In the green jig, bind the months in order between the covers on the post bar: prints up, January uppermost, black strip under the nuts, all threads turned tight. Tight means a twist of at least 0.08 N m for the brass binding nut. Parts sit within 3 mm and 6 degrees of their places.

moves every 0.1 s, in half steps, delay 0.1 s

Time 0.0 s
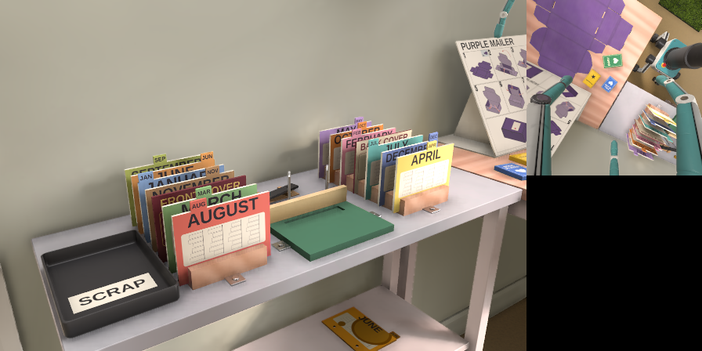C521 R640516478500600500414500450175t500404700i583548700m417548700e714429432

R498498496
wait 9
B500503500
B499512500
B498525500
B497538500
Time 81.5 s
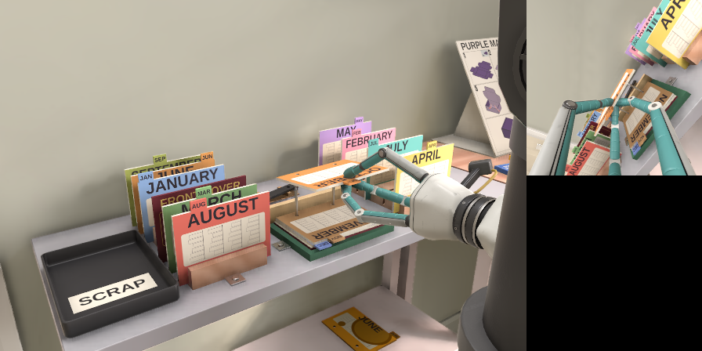C521 R533564414448509585504600492000t500493699i505504698m497504699e606510283

R497498499
hold
hold
R496500502
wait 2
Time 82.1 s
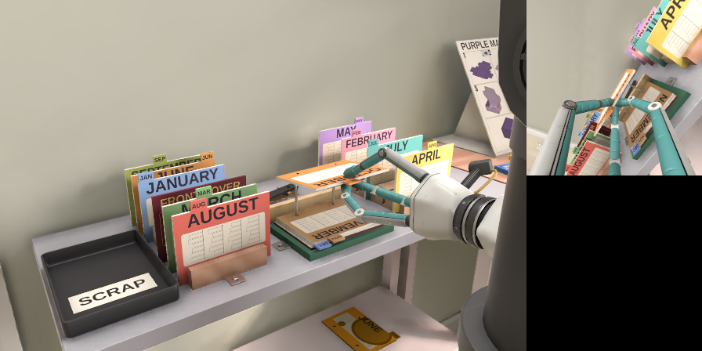C521 R533564414448508585504600492000t500492699i505504698m497503699e606510283

hold
hold
R498504501503502501500
R496510502504502500500
R496518500505504502500
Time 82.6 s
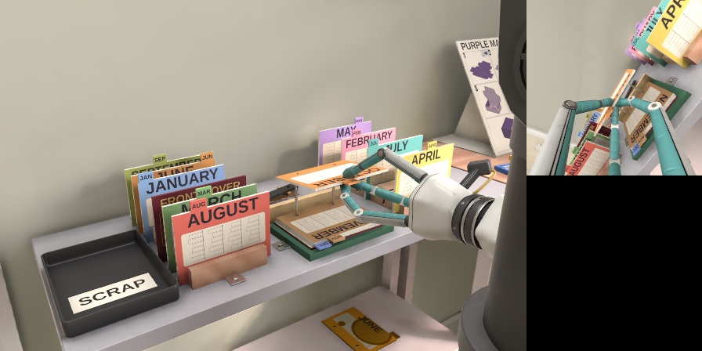C521 R533564414448508585504600493000t500492699i505504698m497503699e606510283

R496520500505504502500
R497524499
R497526499499500498500
R498536501493500494500
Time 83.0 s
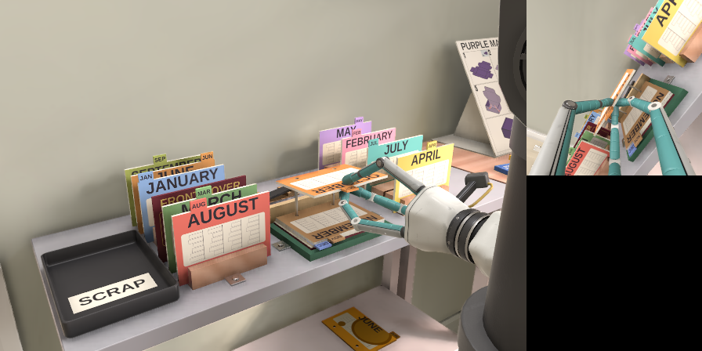C521 R532567414450505586503600496000t500492699i505504698m497503699e599512282

R498544501487500490500
R498548501483500490500
R498544501483500490500
R497532499488500492500
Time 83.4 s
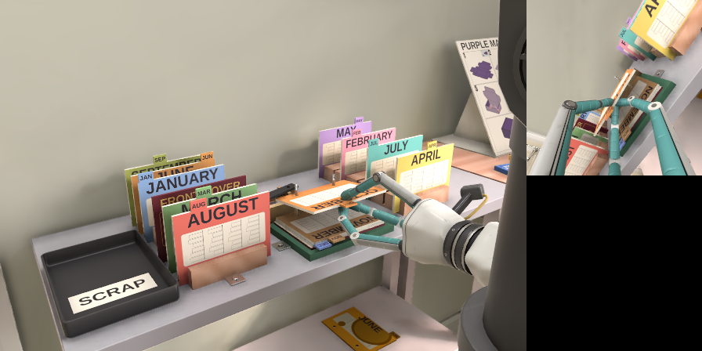C521 R532575415450512586506599490000t500492699i505504698m497503699e600513285

hold
hold
hold
hold
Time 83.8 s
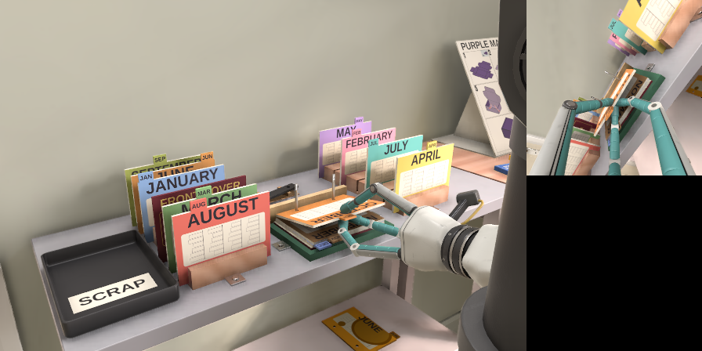C521 R532579415450518585510598485000t500492699i505504698m497503699e602513286

hold
Rt500509497i490494496m510491495
Rt500499500i500500501m500500501
Ri501500500m499500500
Rt500499500i501501500m499501500
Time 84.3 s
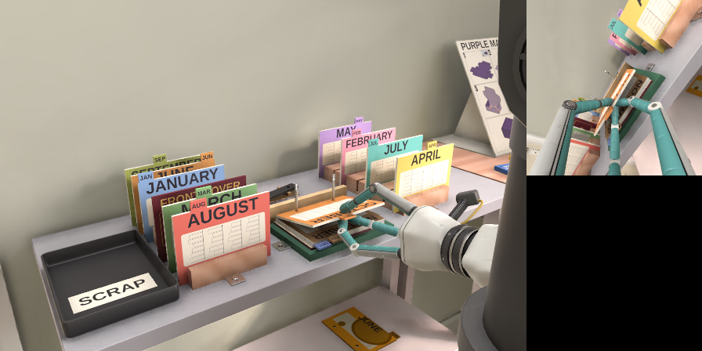C521 R532579415450518585510598485002t500491699i505504699m496504699e602513286

Rt500499499i501501499m498501499
Rt500498499i502501499m498501499
Rt500495500i504502500m493503500
Rt500496501i505502501m492503501
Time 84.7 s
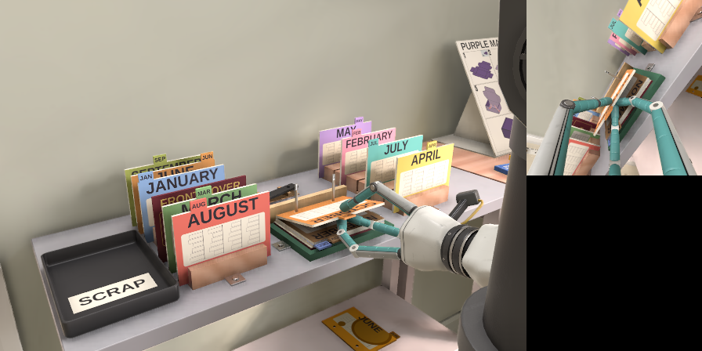C521 R532579415450518585510598485006t500489699i507506698m494505699e602513286

Rt500498501i504501501m492503501
Rm494503501
hold
hold
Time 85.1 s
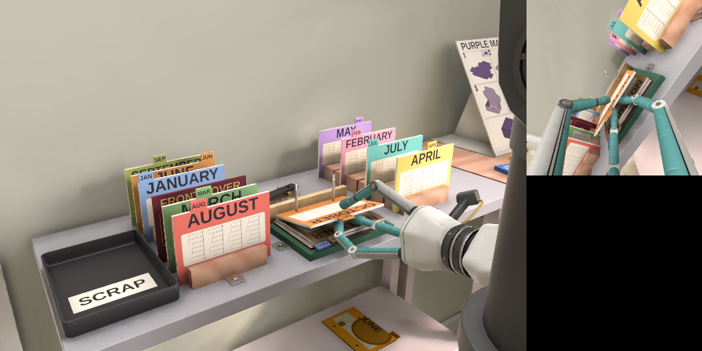C521 R532579415450518585510598485017t500485700i512507699m486507699e603513286

R501500497i501500500
R505500491m499502500
R511500480m500502500
R518498468m501501500
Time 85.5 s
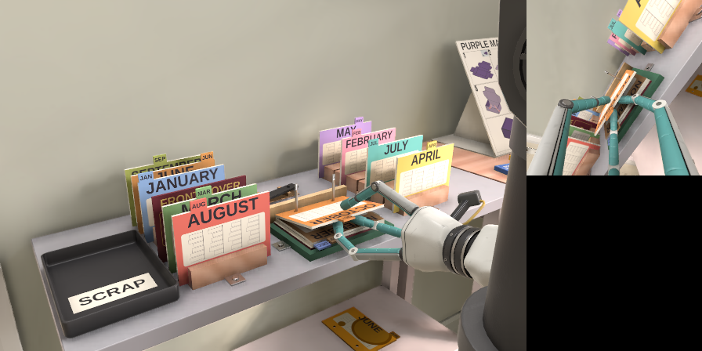C521 R533579414450518585510598484019t500485700i513507699m484508700e603513286

R523494459
R526486455502498499500m502499500
R522478457504492498500
R515472465507482497500m502499500
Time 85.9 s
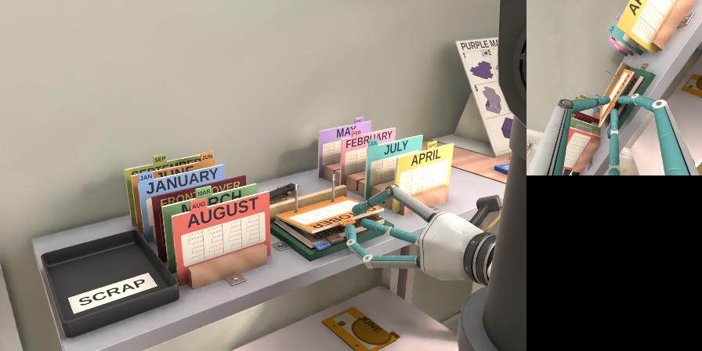C521 R537578407450518585510598485018t500485700i513507699m486509700e603510281

R508470474513472494500m501499500
R501472482517464490500e590492539
R495474489519460489500
R490476491521458488500
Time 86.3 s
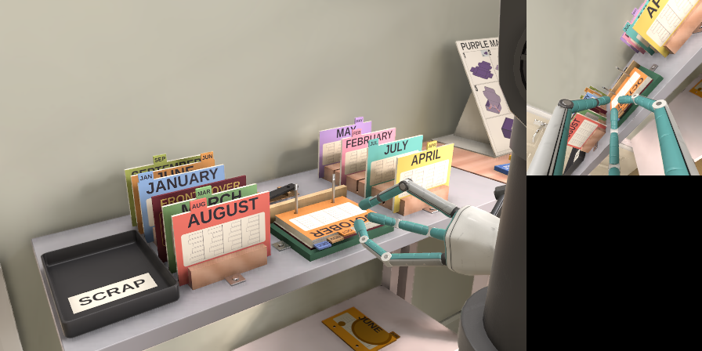C521 R537573402438514577516599494017t500485700i513507699m487508700e614507281

R488476497521456488500t500498500i502501500m498501500
R484476498521456488500
R482476504520456487500m499501500
R479476507522458486500
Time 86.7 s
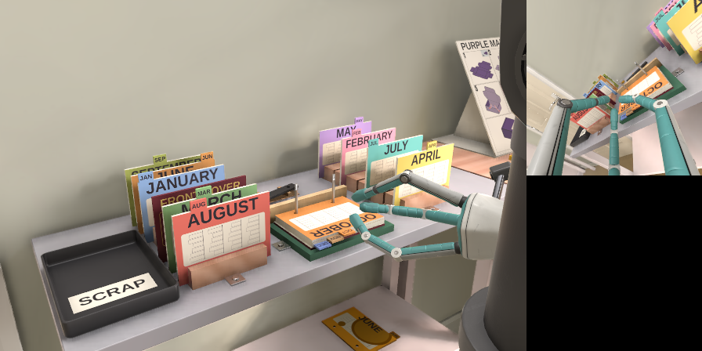C521 R534569401421511561522597511021t500483700i514508699m485508700e628506292

R476476511522458486500
R473474514524458485500
R470474516523458483500
R467472519523458483500
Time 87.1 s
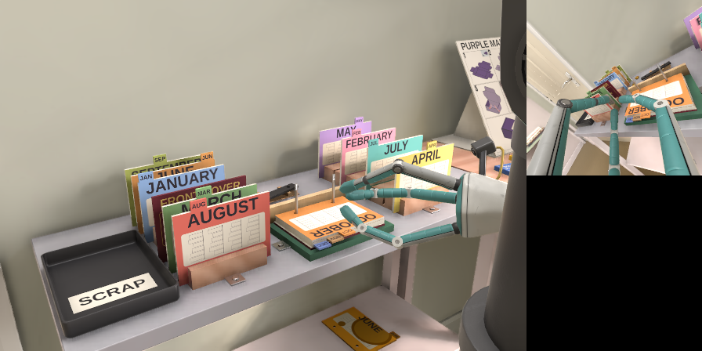C521 R530565401410512542525592529021t500483700i515508699m485509700e639506307

R464474523523458483500e543484625
R461474526523460483500e534484629
R458472530523460483500
R455472531525460482500
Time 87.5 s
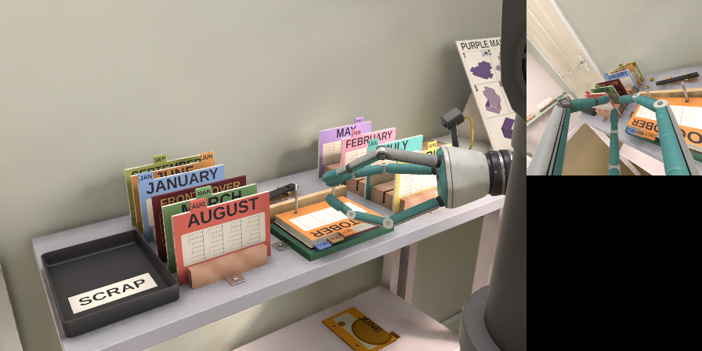C521 R524562404404516521525585547021t500483700i515508699m485509700e646504327

R452472535525460482500
R448474536524462480500
R447474539524462480500
R445474540526462480500
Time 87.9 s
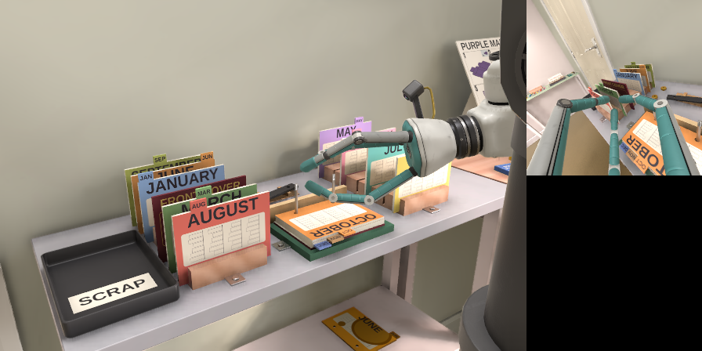C521 R516558409403525502520575563021t500483700i515508699m485509700e648501349

R444474541526462480500
R442474541527464477500
R441474544527464477500
R438476543527464477500
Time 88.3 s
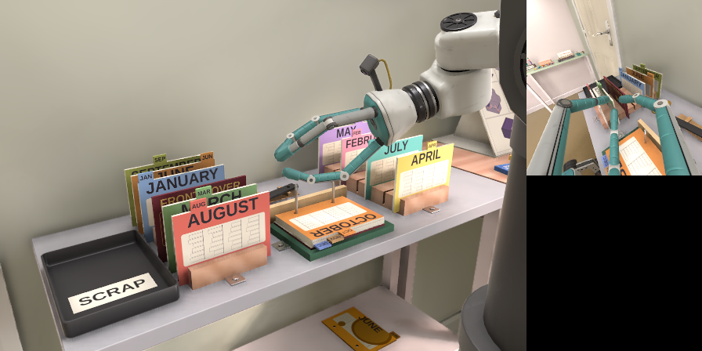C521 R507555415408537486513562578021t500483700i515508699m485509700e642499368

R436478544527466477500
R435478540527466477500
R435480540527466477500
R435480540529466476500
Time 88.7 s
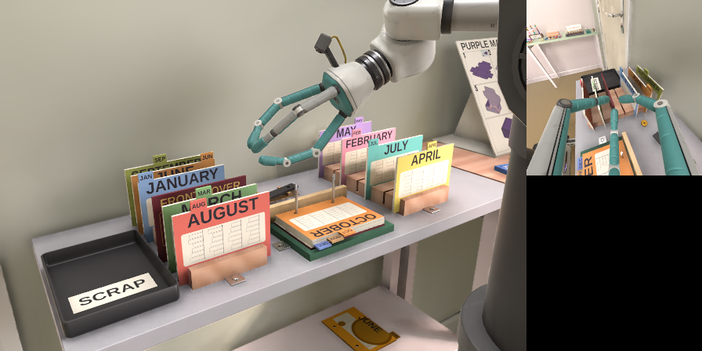C521 R497553422418552475503548588021t500483700i515508699m485509700e630498383

R434482538528466474500
R433484537528468474500
R432486535528468474500
R433488532530470474500
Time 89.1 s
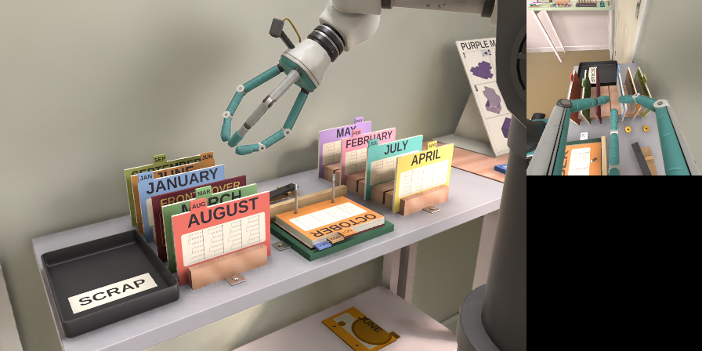C521 R487551429433567469491534594021t500483700i515508699m485509700e613496396

R434490529529470472500
R435492527529470472500
R435494522529472472500
R436496520531472471500
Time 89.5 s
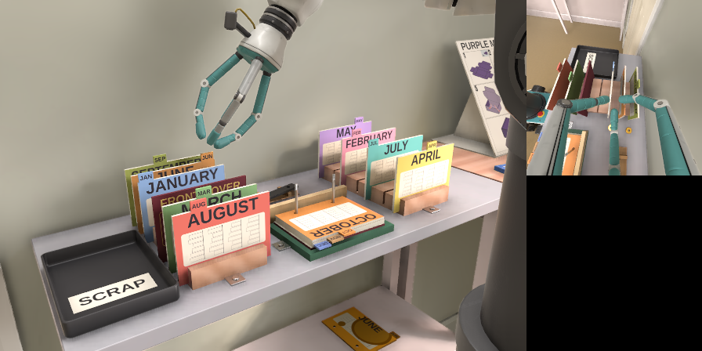C521 R477551434450581470478521595021t500483700i515508699m485509700e594492406

R437498517531472471500
R440500514530472469500
R441504509530474469500
R443506506529476467500
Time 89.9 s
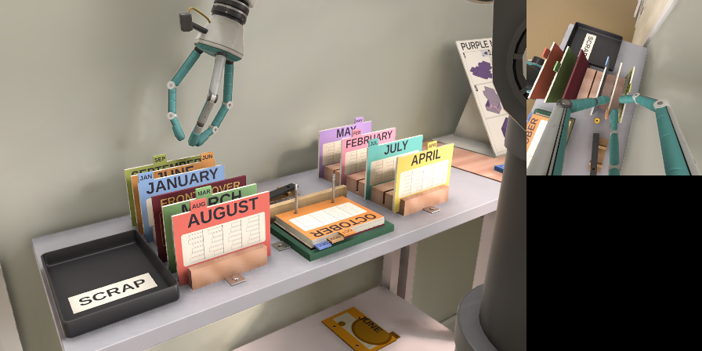C521 R468552438469593478465511593021t500483700i515508699m485509700e575486411

R444506501529476467500
R447508500529476467500
R453508497528480470500
R463506497524484476500
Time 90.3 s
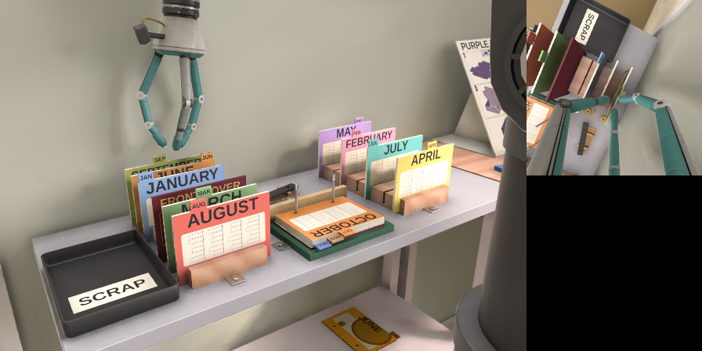C521 R460555440490599490454504588021t500483700i515508699m485509700e554479410

R474502496519488483500
R488500497
hold
hold
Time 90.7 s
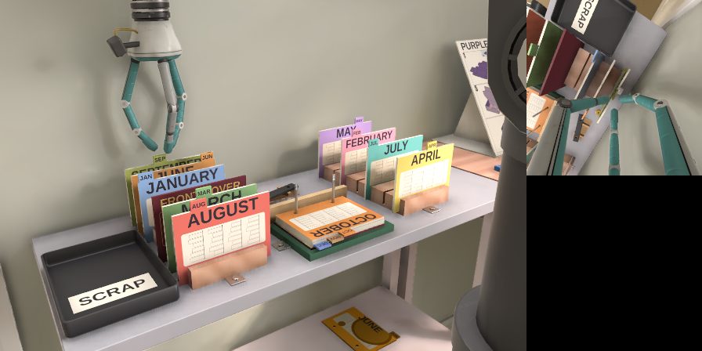C521 R457555440500600500448500585021t500483700i515508699m485509700e543476407

hold
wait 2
R499498494
R501498493
hold
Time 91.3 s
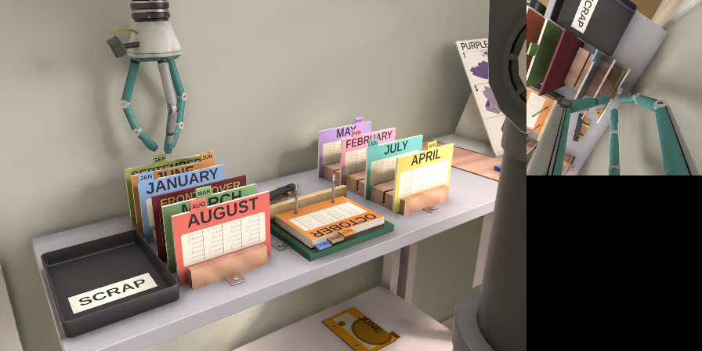C521 R457556440500600500448500585021t500483700i515508699m485509700e543476406

hold
hold
R499510498
R499522498
R499536498
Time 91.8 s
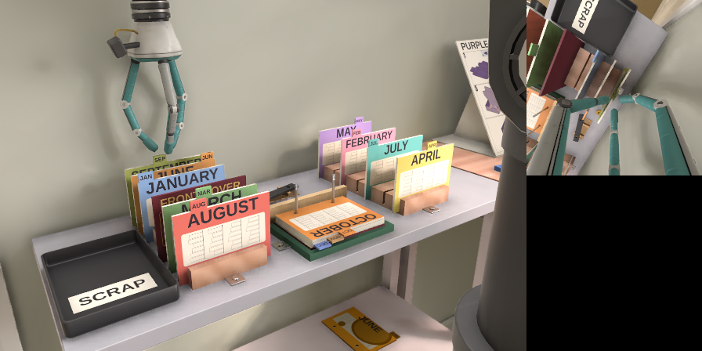C521 R457556440500600500448500585021t500483700i515508699m485509700e543476406

R501540497t500503500i498499500m502498500
R501538497t500505500i496498500m504497500
R501532497t500505500m504497500
R499520498t500505500i496498500m505498500
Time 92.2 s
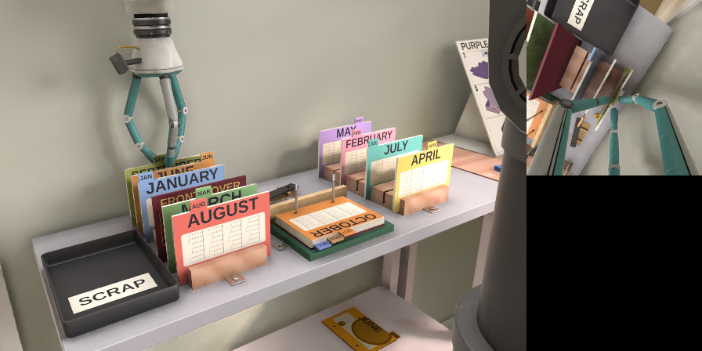C521 R457562440500600500448500585016t500486700i513507699m487507700e541478404

Rt500505500i496498500m505498500
Rt500505500i496498500m505498500
R500498496t500501500i496498500m504497500
Rt500500499i501500500m505496499
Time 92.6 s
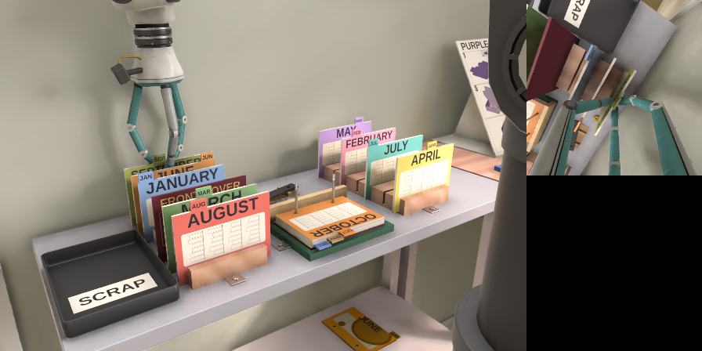C521 R457565440500600500448500585006t500491700i509506699m493506700e541479403

Rt500505498i497497498m504496498
R500486496t500513495i488492494m512492493
R499462498t500520492i479487490m520487489e504482514
R499430498t500521491i478486489m522485488e509472525
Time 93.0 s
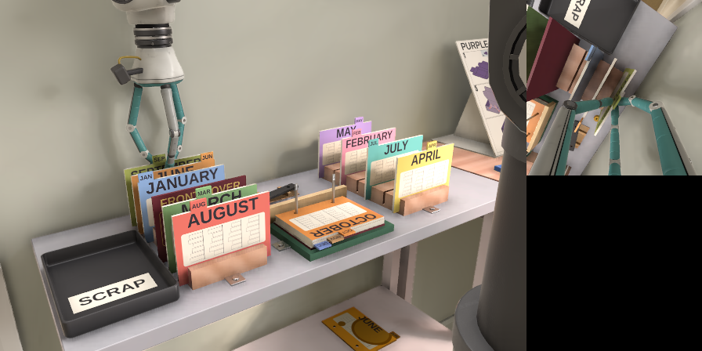C521 R457565440500600500448500585002t500492699i506505698m496504699e541479403

R500400500t500520492i480486490m521485489
R501380497
R500368496
R505374496496506502500
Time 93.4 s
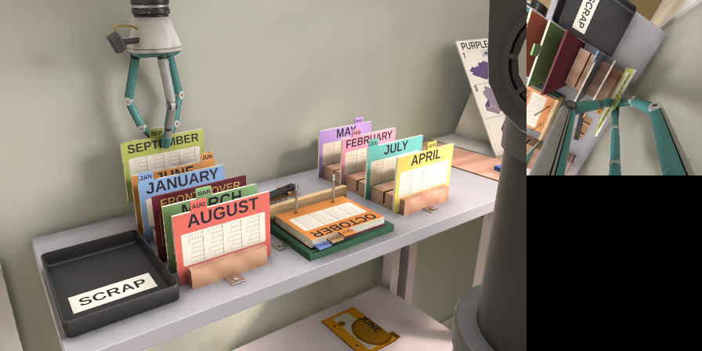C521 R457551440500600500448500585000t500493699i505504698m497504699e544474408

R510390493494512507500
R518414492492520512500e545486528
R524436489489528520500m520484489
R530452489486534524500
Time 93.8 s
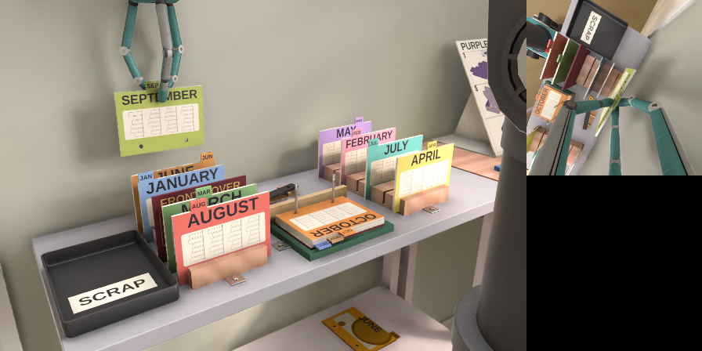C521 R458532440496600498453500588000t500493699i505504698m497504699e548470413

R534464487485536526500
R536470488486538528500
R536474488486538528500
R539476489486538528500
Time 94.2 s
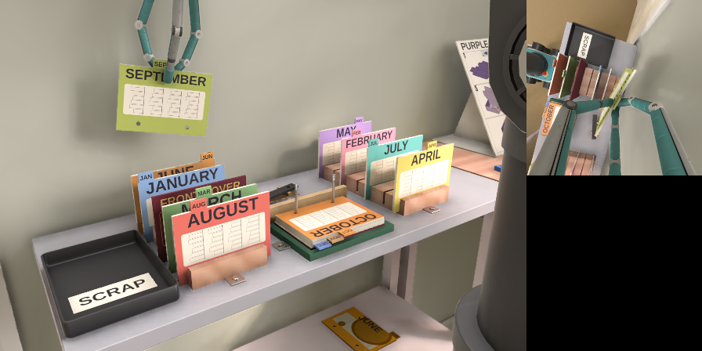C521 R462526438480598493471501596000t500493699i505504698m497504699e562474415

R539480489486536528500
R542484490486536528500m519483489
R542486490486536528500
R542488490486536528500
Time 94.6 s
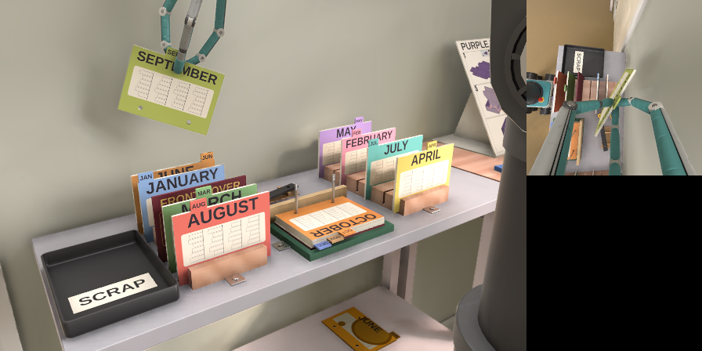C521 R468522436461592493495506600000t500493699i505504698m497504699e582484412

R543490489484536529500
R543494489485536531500
R545496489485536531500
R545500489487536530500
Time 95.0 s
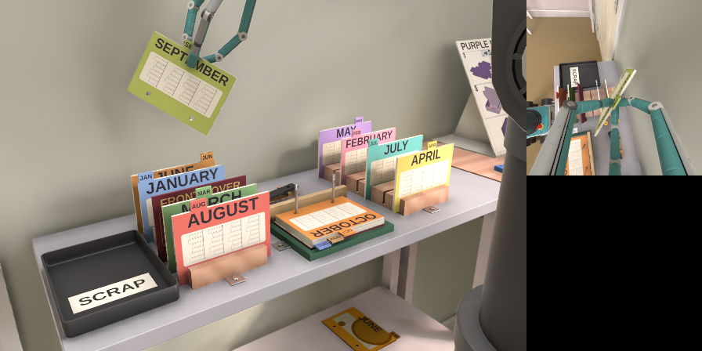C521 R474520435446584495512514598000t500493699i505504698m497504699e594489408

R546502490487536530500
R546504490487536530500
R546506490485534531500
R545508489485534531500e588530423
